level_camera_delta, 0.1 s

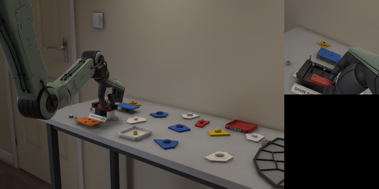R -153 434 1567, -18 96 20, 74 0 68, 5, tips 19 39 149, 21 73 150, 8 53 90, -14 48 80. Camera 499, 0 24 97, 100 1 0

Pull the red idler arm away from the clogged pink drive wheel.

R500500500500500500498t500499500i500497500m500499500r500500500
